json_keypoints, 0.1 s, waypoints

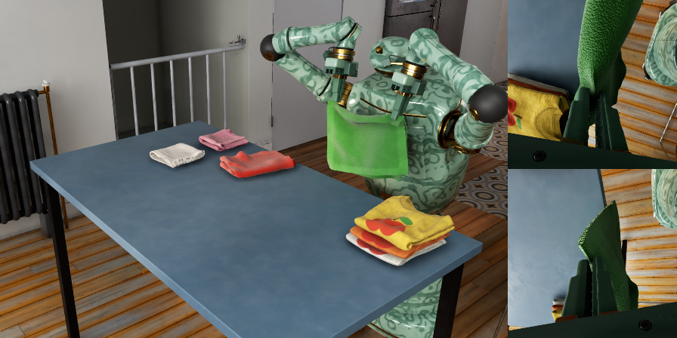R 334 -115 1057, 25 10 -96, -97 1 -25, 3. L 332 114 1056, 26 -11 -96, -96 1 -26, 8. Base. Camera 1642 1023 1553, -59 -70 -40, -76 65 0
{"right": {"points": [303.7, -126.8, 1173.1, 344.8, -114.8, 1060.4, 322.5, -114.6, 1054.6]}, "left": {"points": [300.4, 127.2, 1171.4, 318.1, 114.3, 1052.5, 345.2, 114.1, 1059.9]}, "base": [0.0, 0.0, 0.000]}

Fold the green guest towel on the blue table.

{"right": {"points": [304.3, -126.7, 1173.2, 344.3, -114.7, 1060.2, 324.5, -114.6, 1055.1]}, "left": {"points": [300.2, 127.2, 1171.4, 319.3, 114.3, 1053.0, 343.9, 114.1, 1059.7]}, "base": [-0.3, 0.7, 0.000]}
